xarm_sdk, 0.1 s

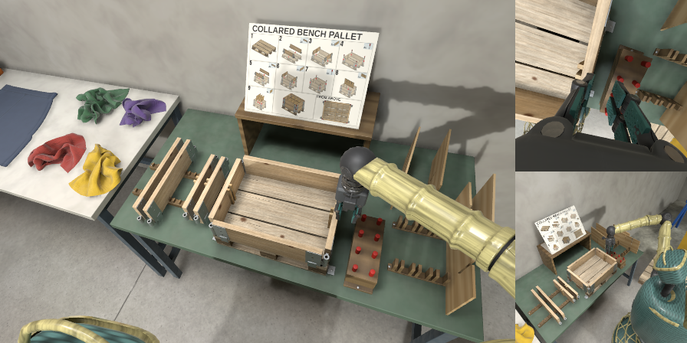R 556 -430 214, 0 -1 -100, -32 -95 0, 33. Base. Camera 87 -257 1062, 60 9 -79, 1 -99 -11
arm.set_servo_cartesian([556.4, -430.4, 214.2, 179.7, -0.1, -18.8])
arm.set_gripper_position(249)
base.move(0.0, 0.0, 0.0)

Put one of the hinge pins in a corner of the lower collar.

arm.set_servo_cartesian([533.7, -434.3, 210.8, 179.5, 0.1, -18.8])
base.move(-0.1, 0.0, 0.0)
